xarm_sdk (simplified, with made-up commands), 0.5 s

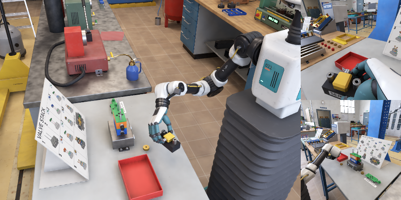R 422 -163 927, -8 67 -74, 97 23 11, 39, tips 15 19 124, 20 74 126, 4 73 125, -13 72 122, -28 70 109. Base. Camera 906 539 1725, -41 -71 -58, -88 48 2
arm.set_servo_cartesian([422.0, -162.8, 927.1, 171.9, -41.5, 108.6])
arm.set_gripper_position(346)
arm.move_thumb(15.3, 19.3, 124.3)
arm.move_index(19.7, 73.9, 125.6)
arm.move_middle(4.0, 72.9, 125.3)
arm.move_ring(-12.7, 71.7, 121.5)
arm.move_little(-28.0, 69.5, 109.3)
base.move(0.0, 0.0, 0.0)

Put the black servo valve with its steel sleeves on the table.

arm.set_servo_cartesian([415.2, -148.9, 850.0, 172.0, -41.6, 109.1])
arm.set_gripper_position(216)
arm.move_thumb(19.4, 71.3, 99.3)
arm.move_index(19.9, 43.0, 115.4)
arm.move_middle(4.5, 56.1, 119.8)
arm.move_ring(-11.9, 64.6, 119.9)
arm.move_little(-27.9, 69.9, 109.3)
base.move(-0.1, -0.2, 0.0)
